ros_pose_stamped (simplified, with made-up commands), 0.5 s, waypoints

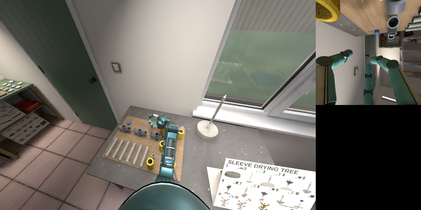R 599 130 180, 44 81 -39, -67 58 46, 37, tips 0 -52 153, 12 7 152, -12 7 153. Base. Head 8 43. Camera 112 12 791, 72 10 -68, 14 -99 0
pose: {position: {x: 0.5987, y: 0.1305, z: 0.1798}, orientation: {x: -0.227, y: 0.802, z: 0.397, w: 0.384}}
gripper: {position: 0.0366}
thumb: {thumb_x: 0.0000, thumb_y: -0.0523, thumb_z: 0.1526}
index: {index_x: 0.0121, index_y: 0.0070, index_z: 0.1524}
middle: {middle_x: -0.0118, middle_y: 0.0068, middle_z: 0.1526}
base: {forward: 0.0000, left: 0.0000, turn_left: 0.000}
head: {pan: 0.140, tilt: 0.752}

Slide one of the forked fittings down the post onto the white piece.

pose: {position: {x: 0.5339, y: 0.1778, z: 0.1269}, orientation: {x: -0.568, y: 0.716, z: 0.276, w: 0.298}}
gripper: {position: 0.0365}
index: {index_x: 0.0118, index_y: 0.0074, index_z: 0.1524}
middle: {middle_x: -0.0126, middle_y: 0.0071, middle_z: 0.1526}
head: {pan: 0.142, tilt: 0.753}
